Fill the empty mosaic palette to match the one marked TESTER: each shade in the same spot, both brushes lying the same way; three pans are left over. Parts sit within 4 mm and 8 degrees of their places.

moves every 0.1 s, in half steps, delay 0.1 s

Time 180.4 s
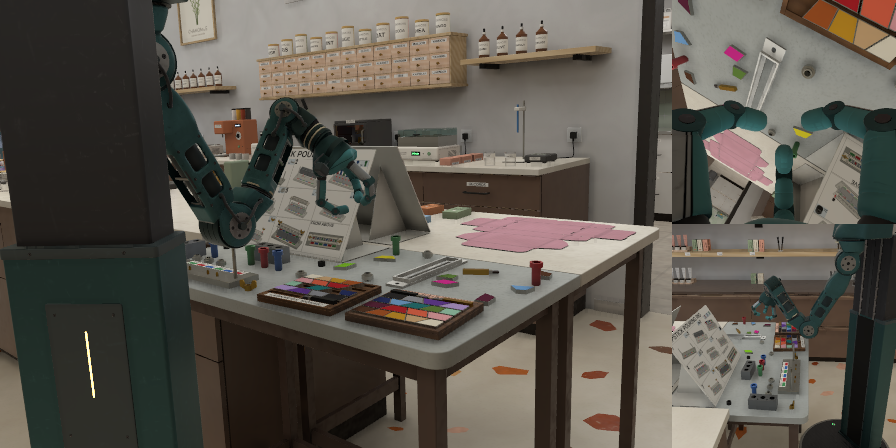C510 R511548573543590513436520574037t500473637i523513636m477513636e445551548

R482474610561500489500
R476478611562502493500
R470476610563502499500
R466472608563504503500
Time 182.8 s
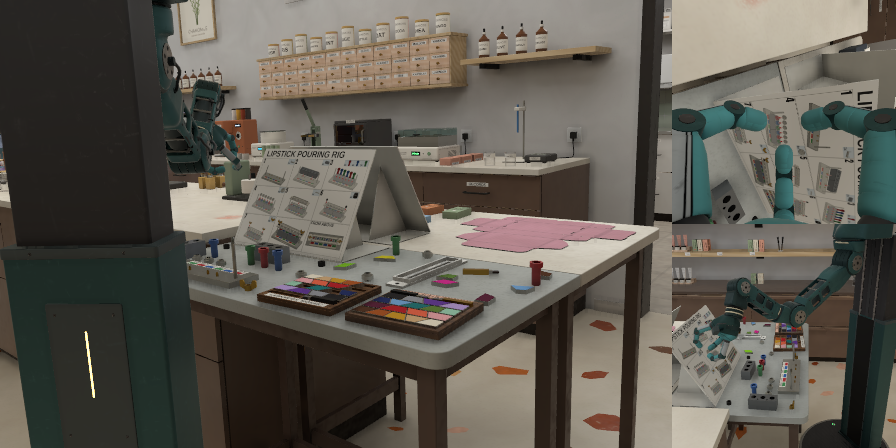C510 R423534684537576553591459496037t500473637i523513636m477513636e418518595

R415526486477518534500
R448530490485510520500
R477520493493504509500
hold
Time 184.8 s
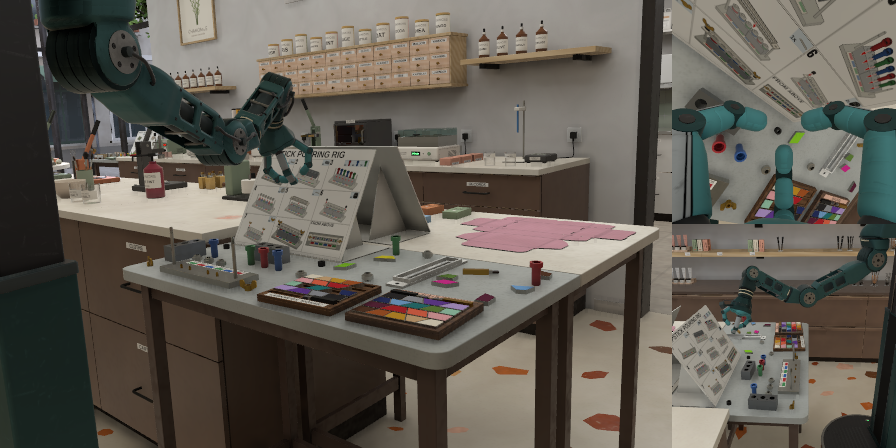C510 R479540628538590521581479445037t500473637i523513636m477513636e446511551

R496502505 B488502480
B496502492
R498504507 B504502491
B510502478
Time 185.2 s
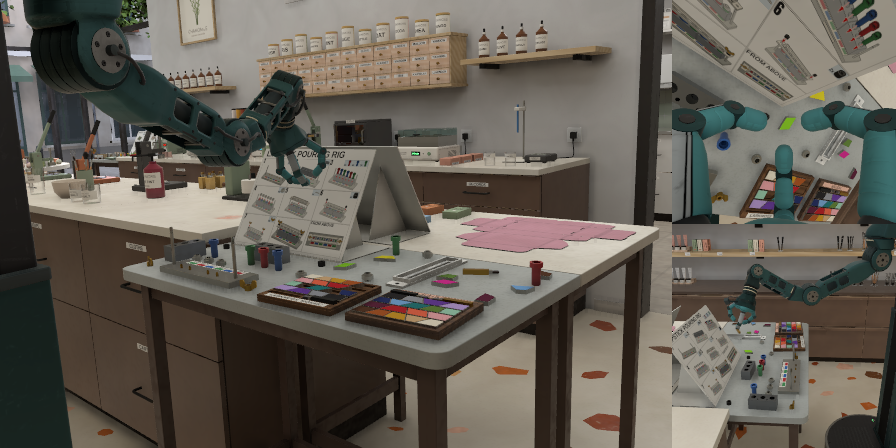C510 R484540622539590519578478441037t500473637i523513636m477513636e448511548

R504502502 B515502460
R509502498 B519501446
B523501435
B526500427
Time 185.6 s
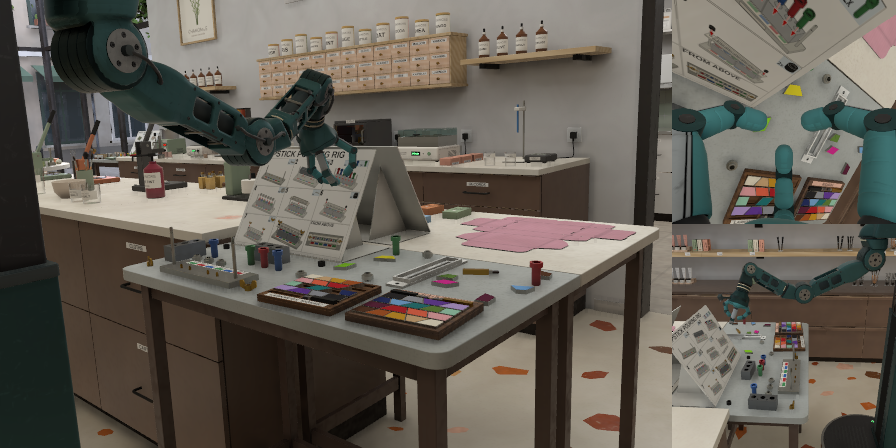C510 R510541616542590513569478431037t500473637i523513636m477513636e464511546

R503500500 B528500420
B528499417
B527499418
B525499423
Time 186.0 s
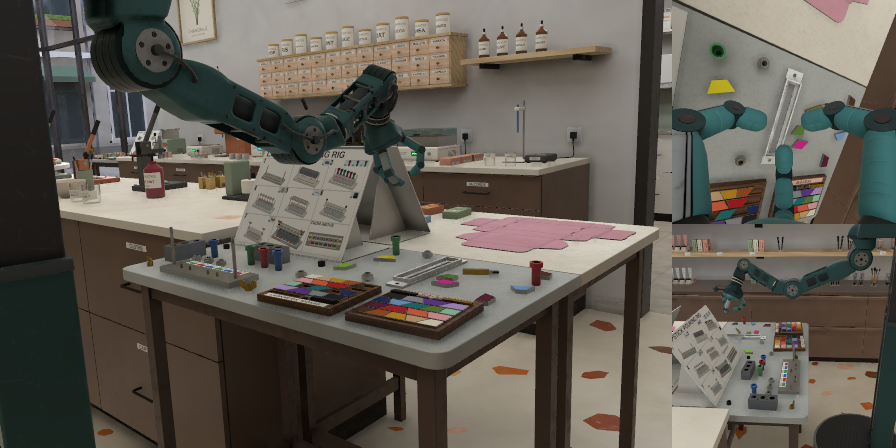C510 R544541600543590505555478419037t500473637i523513636m477513636e483511542

B522499432
R496498500 B519500443
B514500458
B509500473
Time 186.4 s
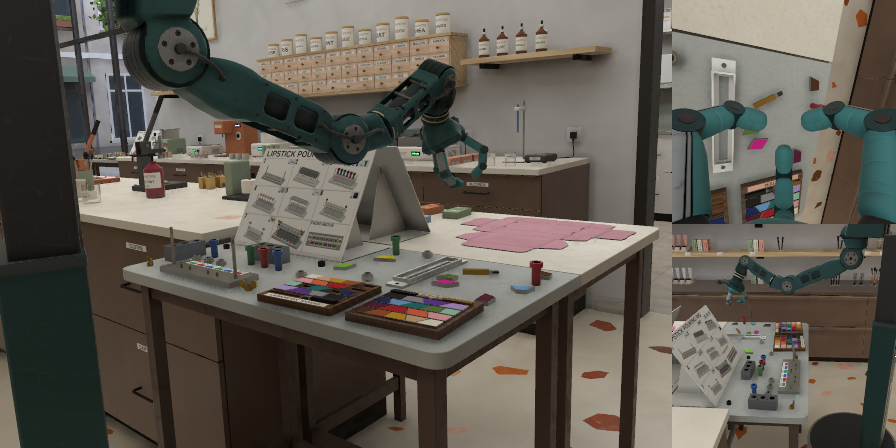C510 R572541580543590498541479411037t500473637i523513636m477513636e502511532

R495498502
hold
R495498502
hold
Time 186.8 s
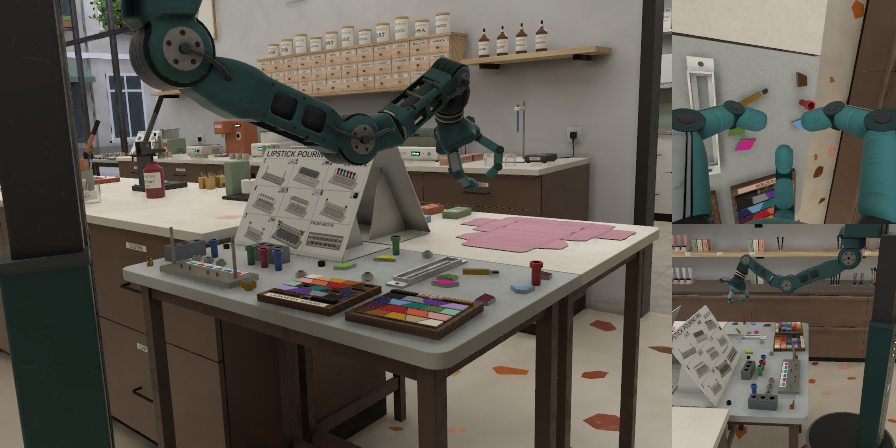C510 R576541575543590496537478410037t500473637i523513636m477513636e507511529

hold
hold
hold
hold
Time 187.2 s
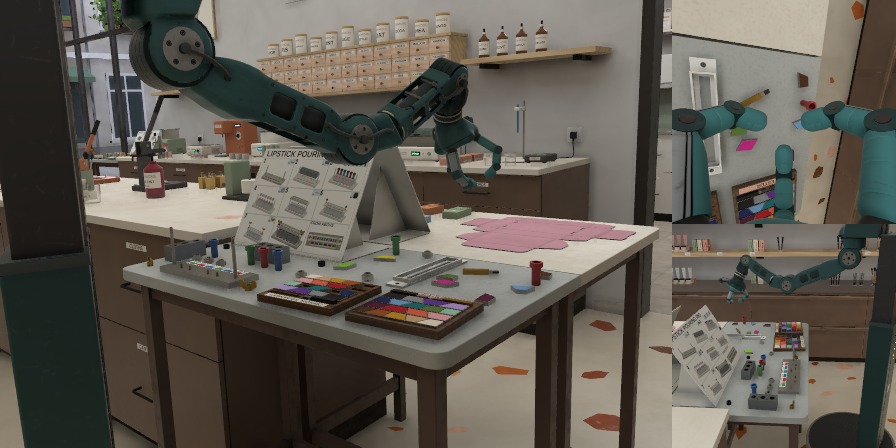C510 R576541576543590496538478410037t500473637i523513636m477513636e506512529

hold
R501502498499500497500t500503500i498499500m502499500
R505516498500500494500t500505500i496498500m504498500
R508536497499500491500i496498500
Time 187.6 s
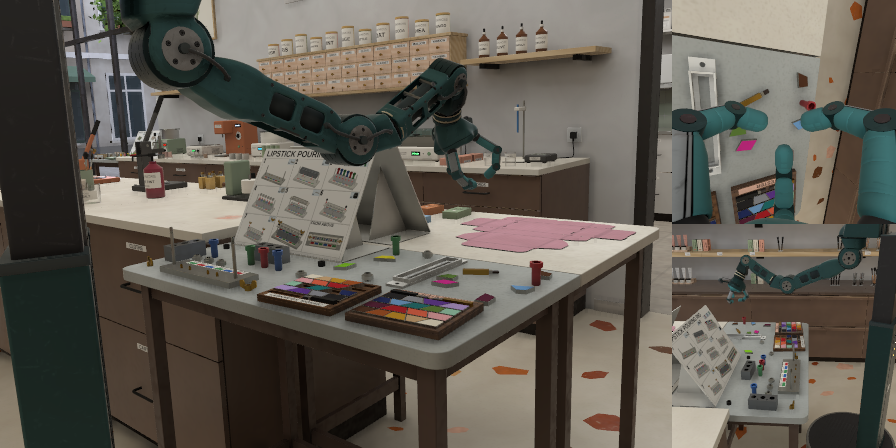C510 R576541576545589496537478410034t500475637i522513636m478513636e506512529

R508564495499502491500t500499500i499500500m501500500
R507590494499502491500t500501499i497498499m503498499
R507608492500500489500t500501500i498499500m502499500
R508614495500500489500t500501499i498499499m502499499
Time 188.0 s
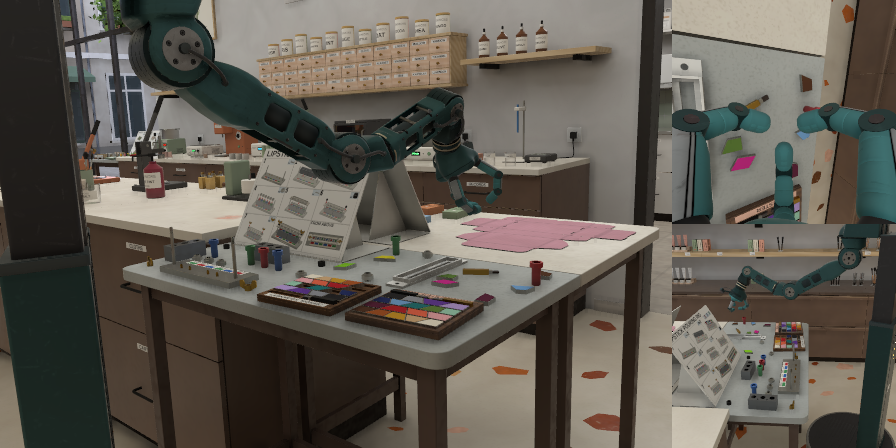C510 R578560574551586495535474410027t500478636i519511636m482511636e501522526

R507610494499500491500t500503499i495497498m504497498
R504596495498500493500t500501500i499500500m501500500
R503558499500500496500t500502499i497498499m503498499
R500520500t500500501i502501502m498501502
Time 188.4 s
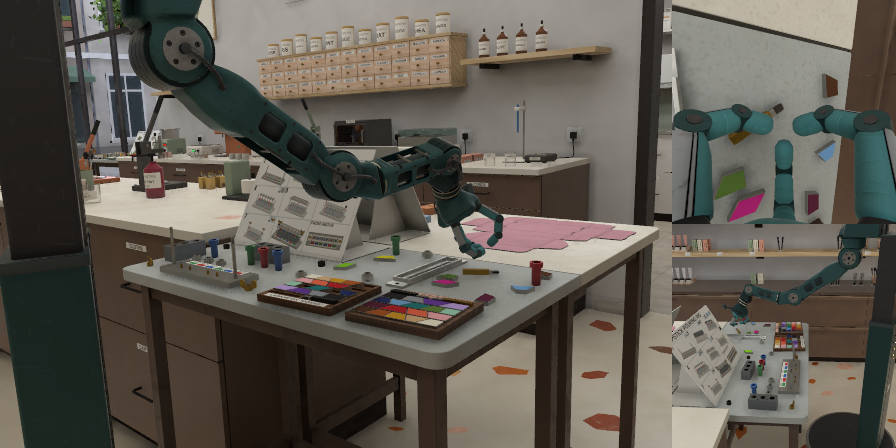C510 R579579573555583494533472410022t500480636i516509635m484509635e498527525

Ri502501501
hold
hold
hold
hold
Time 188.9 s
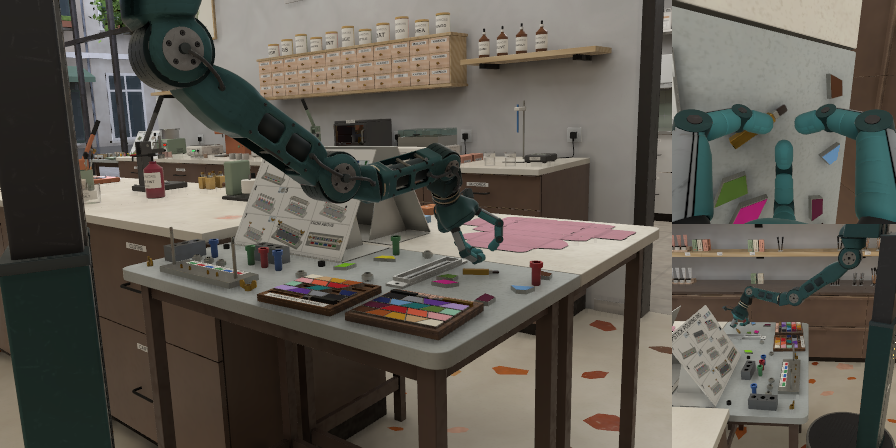C510 R579580573556583494533472410024t500479636i518510636m482510637e498528525

R501500503
R501502503
R499508502
R499520502
R499526502
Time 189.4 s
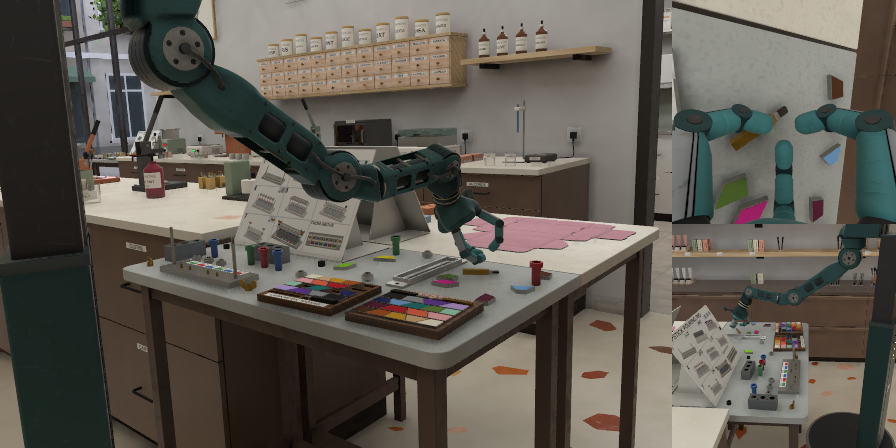C510 R579580574556583494533472410024t500479636i518510636m482510637e498527525

R500518500
hold
hold
hold
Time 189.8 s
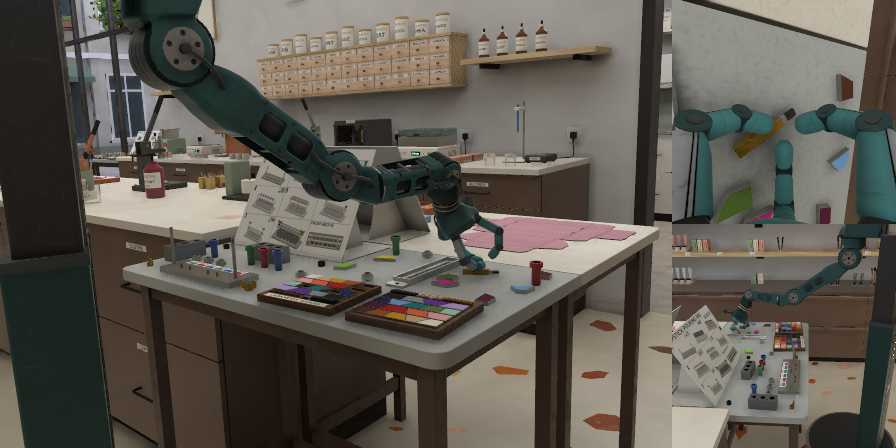C510 R579584574556583494533472410024t500479636i518510636m482510637e498527525

R500500500
R500502500
R502508501
R502514501
R502516501
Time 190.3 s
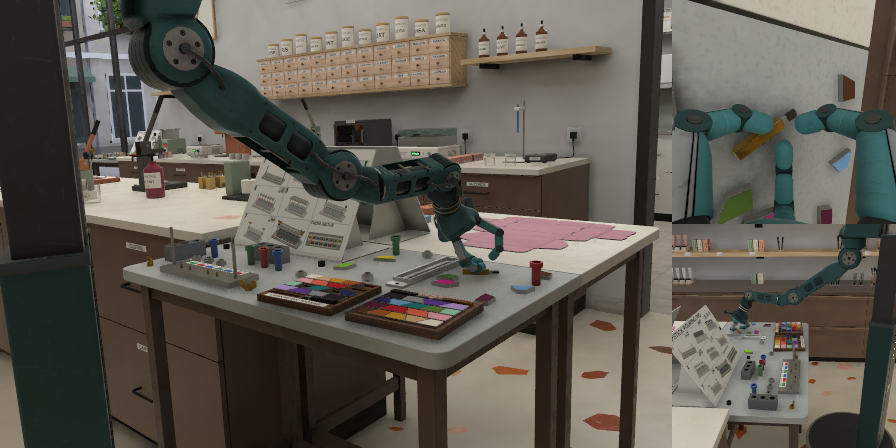C510 R580586574556583494533472410024t500479636i518510636m482510637e498526525

R500514500
hold
hold
Rt500503500i498499500m503498500
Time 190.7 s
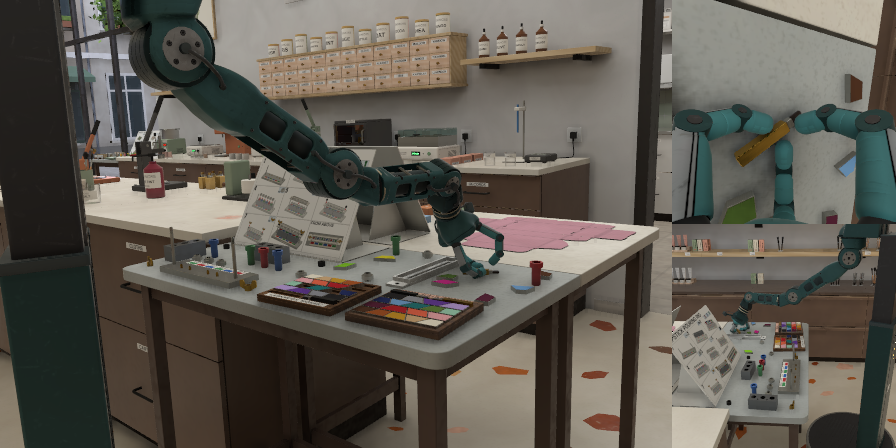C510 R580588574556583494533472410024t500479636i518510636m482510637e499526525

Rt500505500i496498500m505497500
Rt500505500
Rt500504500i496498500m505497500
Rt500504500i496498500m504498500
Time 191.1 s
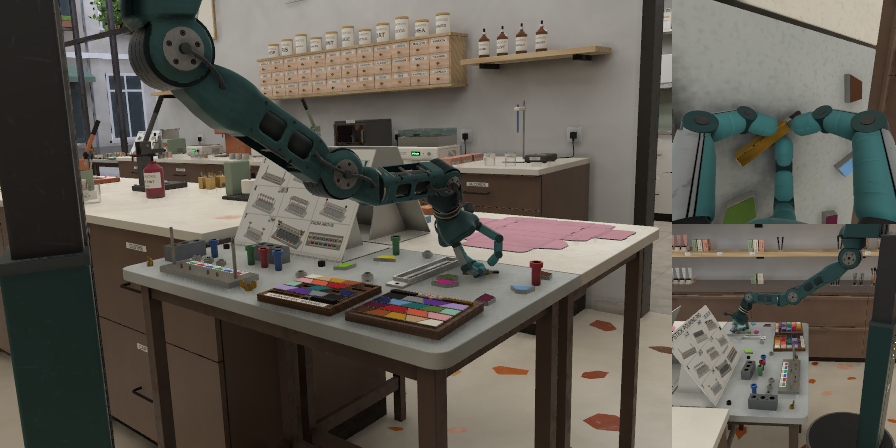C510 R580588574556583494533472410015t500485637i514508636m487508637e499526525

Rt500499500i496498500m501500499
Rt500501498i499499499m503498497
Rt500504497i497498497m506496495
Rt500506496i495497495m508495494
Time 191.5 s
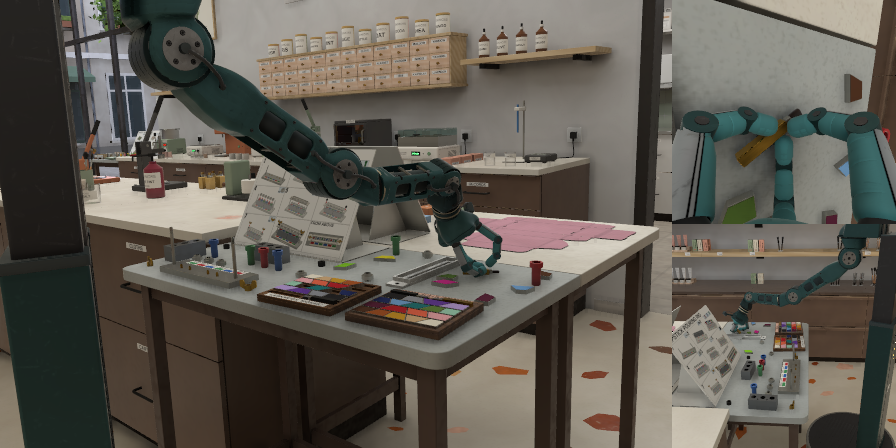C510 R580588574556583494533472410012t500484637i511506635m487507637e499526525

hold
R500498500t500507496i496498498m509495494
R500486500
R500476500
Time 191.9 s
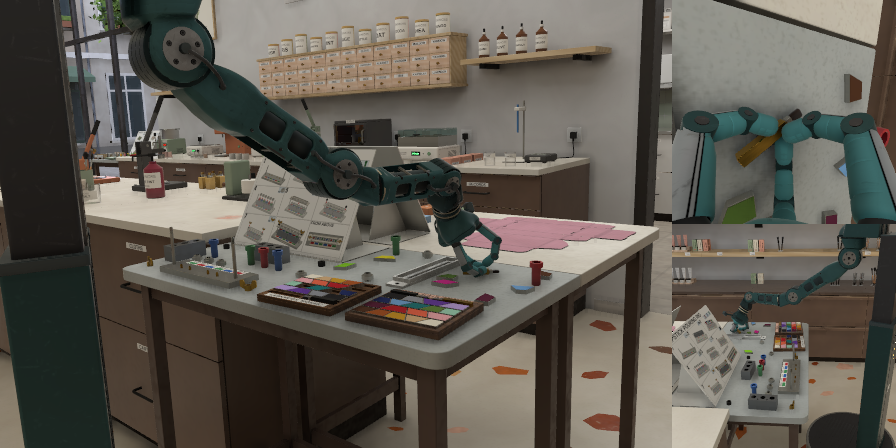C510 R580586574556583494533472410008t500485637i506503632m487507637e498526525

R500482500
hold
hold
R493482497
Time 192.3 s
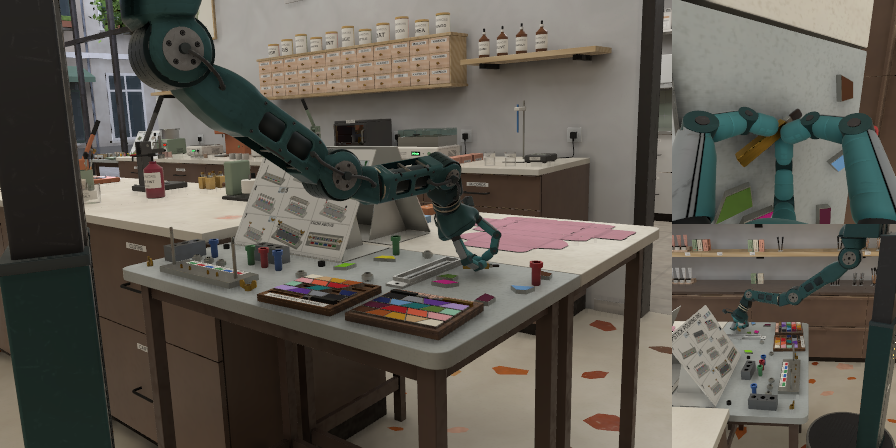C510 R580584574556583494533472410008t500485637i505503632m487507637e498527525

R478468492500502500500
R447472482500508500500
R418480473500512500500
R396490465500514500500
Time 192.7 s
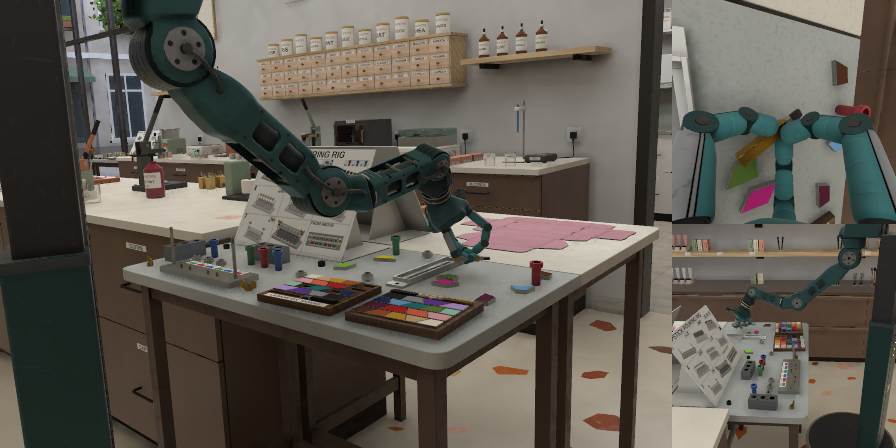C510 R569578570555583492529472408008t500485637i505503632m487507637e489537521

R386498461500518500500
R381502459498518499500
R380502461498518499500
R380502461497518501500
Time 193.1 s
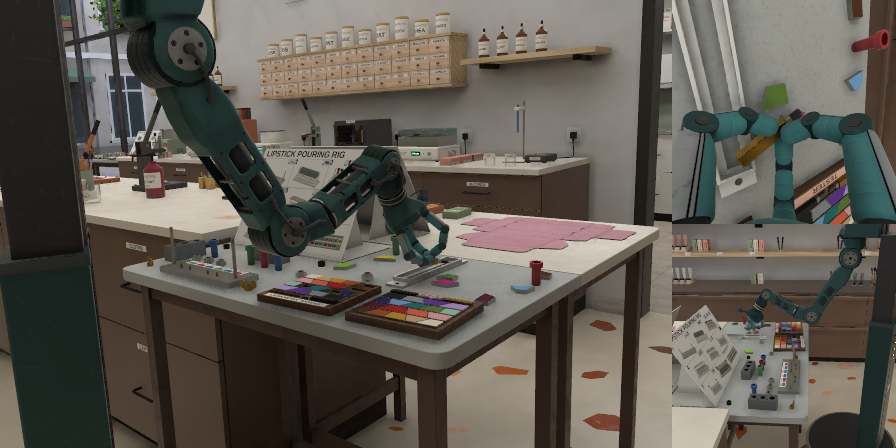C510 R544578562555583486517472405007t500485637i505503632m487507637e470551513

R381502459499518502500
R381502459499518502500
R381502459497518501500
R382500462498518499500
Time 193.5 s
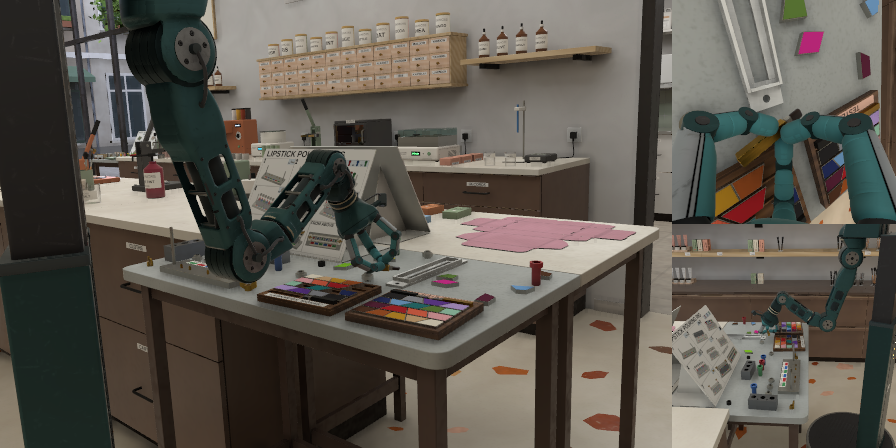C510 R518578553552583479505472404007t500485637i505503632m487507637e453558503

R382500462500518500500
R380502461499518502500
R383502460497518501500
R388504462497518501500
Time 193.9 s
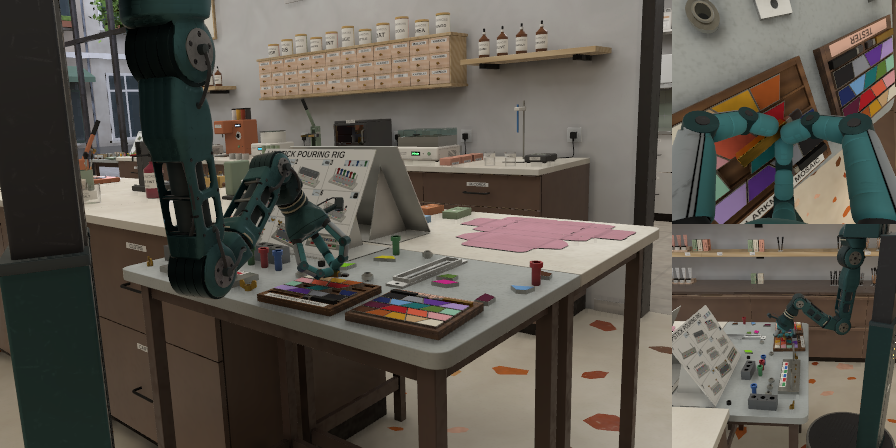C510 R492578544549583472493472404007t500485637i505503632m487507637e442560491

R399506466499516502500
R427512477499512502500
R460520487
R482516496
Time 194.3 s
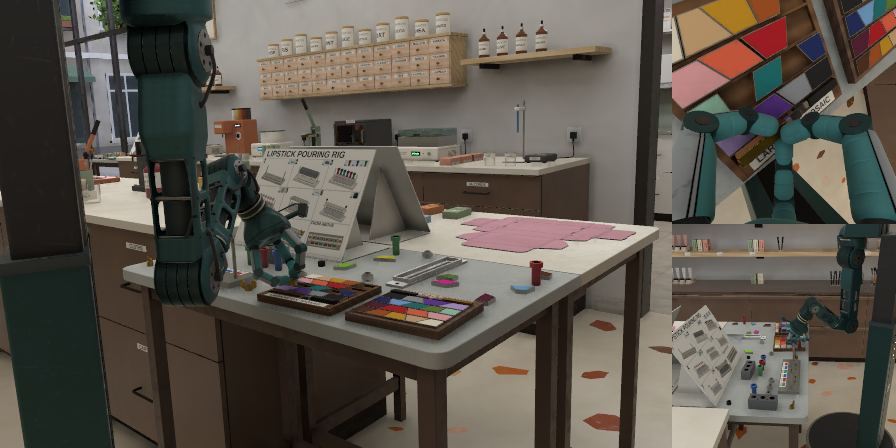C510 R477579539546583468485472405007t500485637i505503632m487507637e441560484

R494508500500502500500
hold
hold
R498500499503500499500
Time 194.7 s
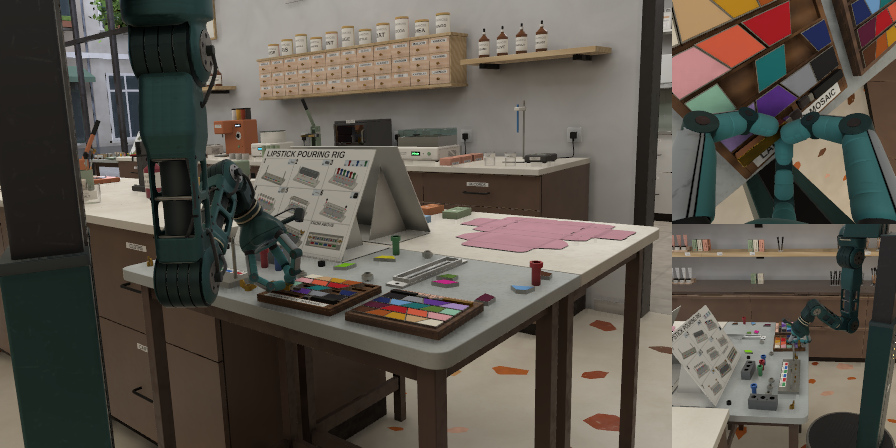C510 R475581538546583468484472405007t500485637i505503632m487507637e441560482

R496502499507500498500
R496506499505498498500
R498508499
R501510498
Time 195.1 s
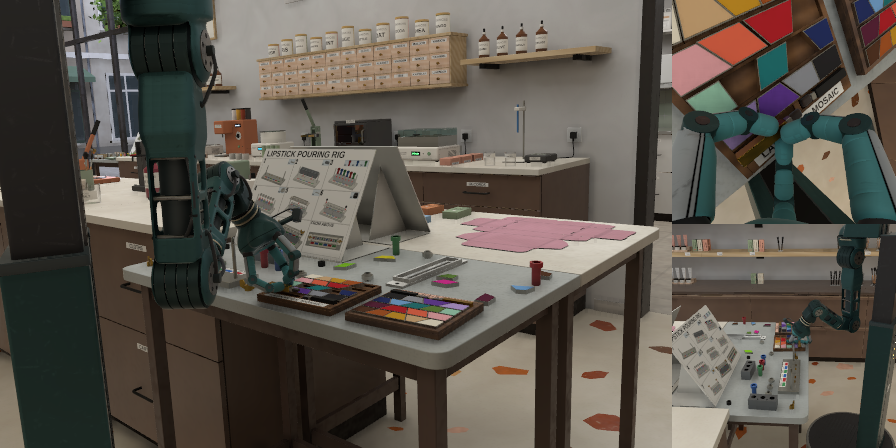C510 R475582538547583471484475404007t500485637i505503632m487507637e441560480

R500510500
R500508500
R500504500t500505497m507496495
Rt500502499m503498498
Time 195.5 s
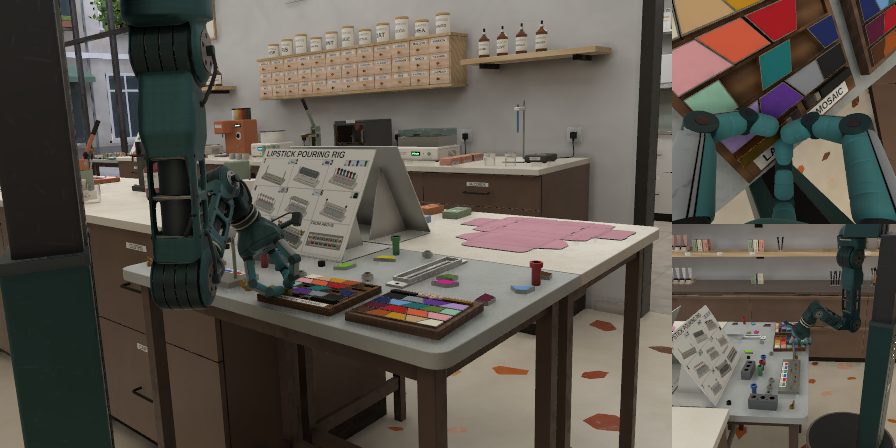C510 R475584538547583471484475404007t500485637i505503632m487508637e441560479

Rt500499500m499500500
Rt500498500i501501500
Rt500497500i502501500m498501499
Rt500496501i503502500m497502500
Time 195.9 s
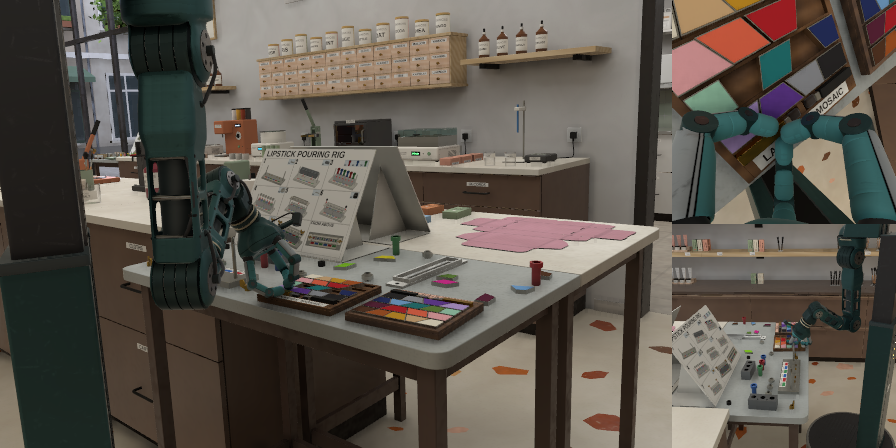C510 R475584538547583471484475404009t500484636i506503632m486508637e441560478

Rt500494501i504502500m496502500
Rt500494501
Rt500494502
hold
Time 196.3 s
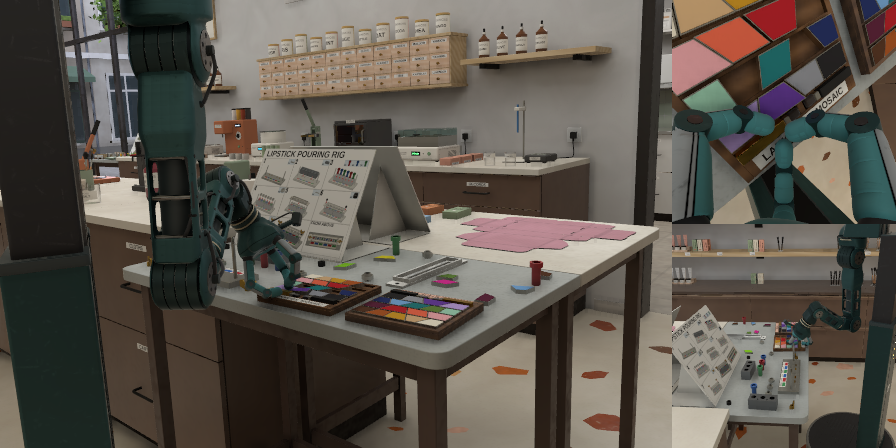C510 R475584538547583471484475404017t500480635i509505632m483510637e441560478

Rt500496502
Rt500496502
hold
R501500503t500496503
hold
Rt500496503
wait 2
R511484506502502501500
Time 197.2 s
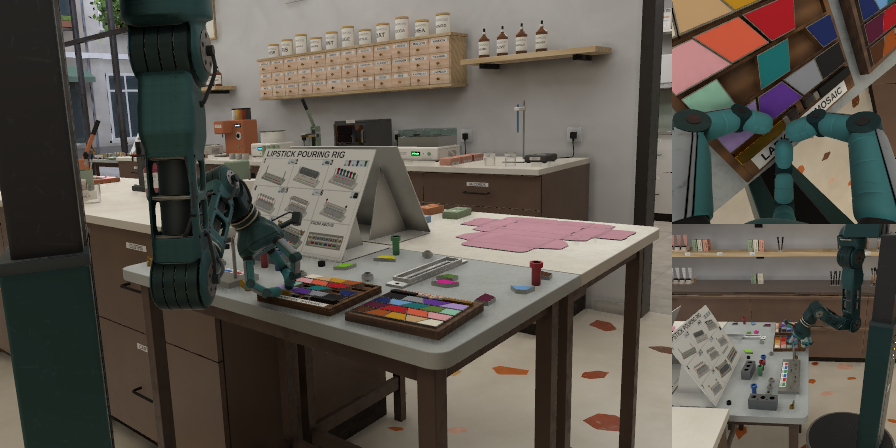C510 R475583538547583471484475404019t500479636i510506632m482510637e441560478

R524468509t500494503i506503502m498501500
R551470517500502504500t500492500i512507504m493504500
R578480525502504507500t500494499i513508504m492504500
R599488531503506508500t500498498m494503499
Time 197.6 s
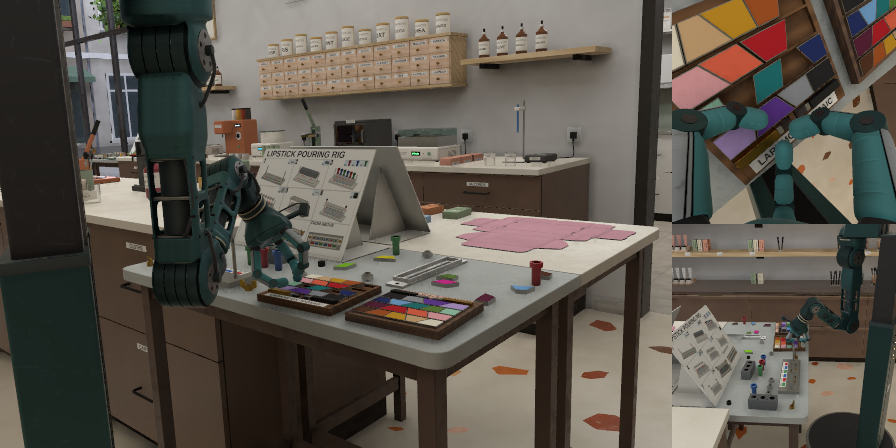C510 R480579540546584471484476404028t500473639i515509634m480511637e441560484

R609496535505504508500i506503501
R611498535505504508500t500501499
R611498534506504507500
R611500534506504507500
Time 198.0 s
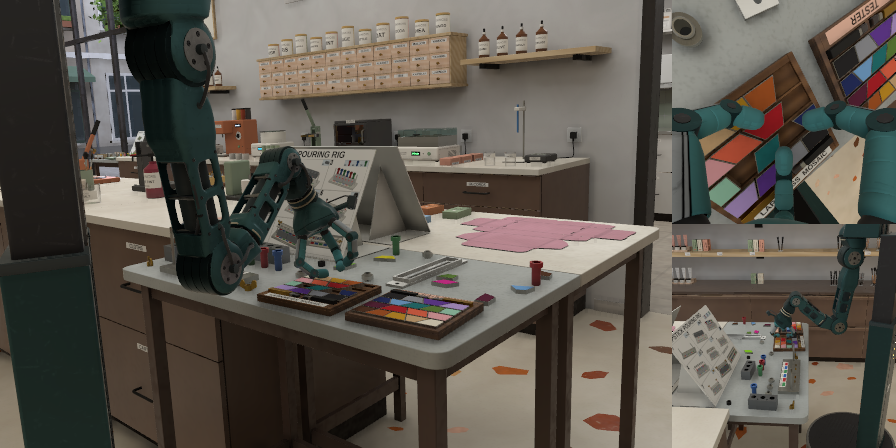C510 R506577548538588472481478404042t500471637i525514636m475515636e452558503

R611500535506504507500
R613498536508504507500
R611500535507506509500
R611500535505506508500
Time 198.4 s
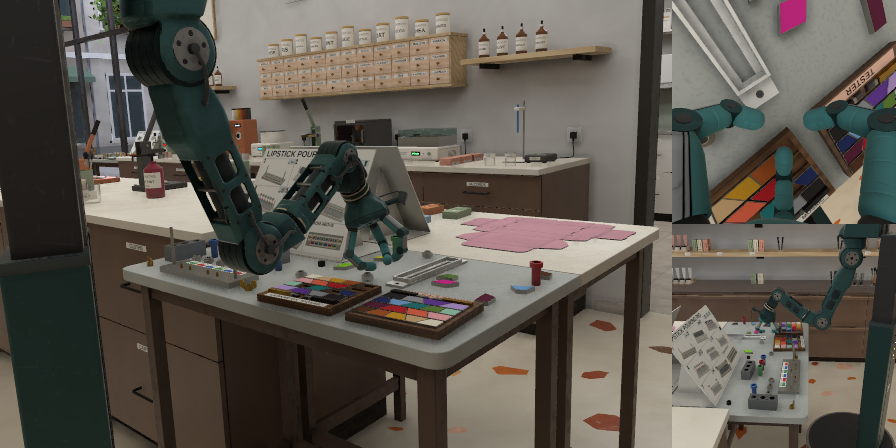C510 R530577555531592475479481404042t500471637i525515636m474515636e469551514

R608502537506504507500
R601512534506504507500
R587524529507504505500
R559536520506502502500
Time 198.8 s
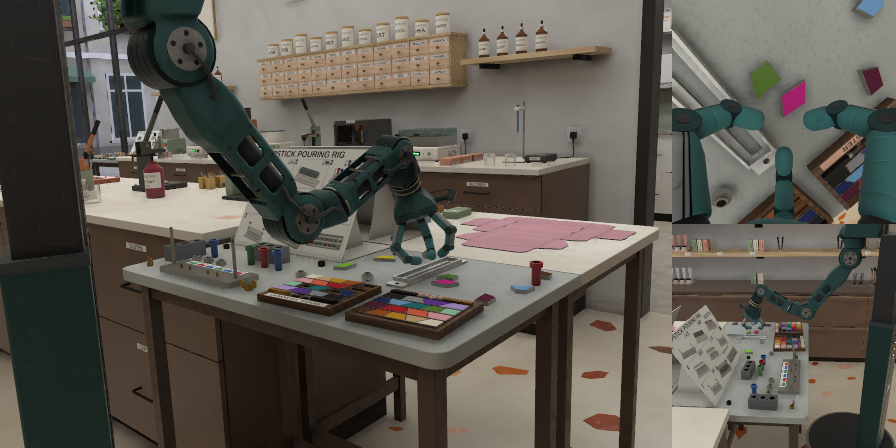C510 R550578561524594476476482405042t500471637i525515636m474515636e483542520

R530542511504500501500
R508528507
hold
hold
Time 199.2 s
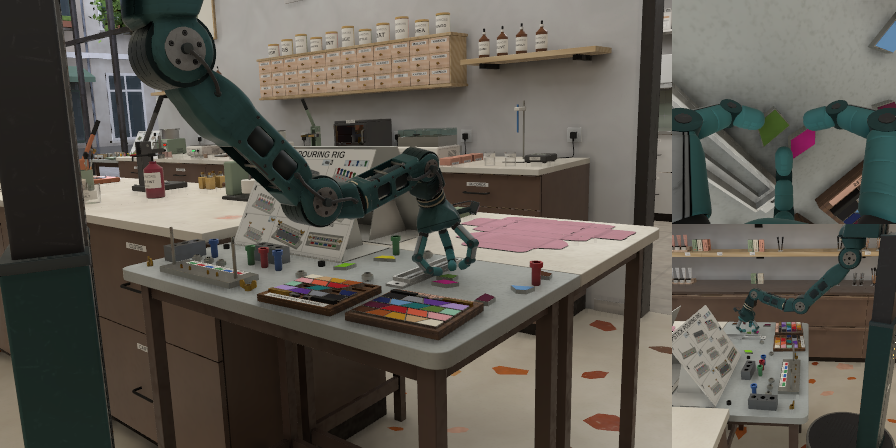C510 R559585564522595478475484404042t500471637i525515636m474515636e489537522

hold
R499508502
R499514502
R499514502
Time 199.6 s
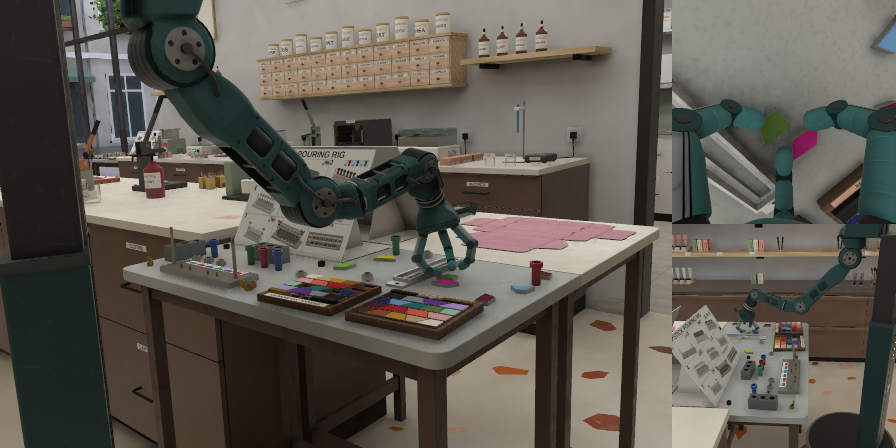C510 R559587565522595479475484404042t500471637i525515636m474515636e488538522

R499510502t500504500i498499500m502499500
R500506500t500506500i496498500m504498500
Rm504498500
Rt500504500i496498500m504498500
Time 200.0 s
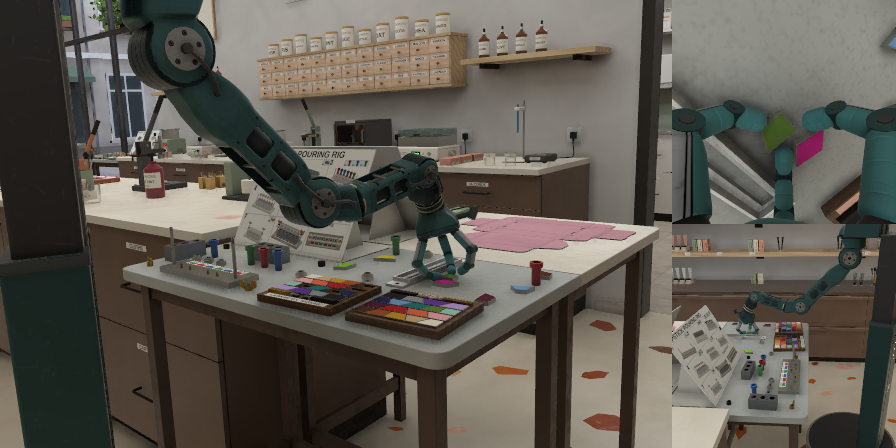C510 R559588565523595479476484404035t500475637i523513636m477513636e488538522

Ri496498500m504498500
Rt500498499i496498500m502499500
Rt500500499i499500500m502499499
Rt500503498i497498498m505497497
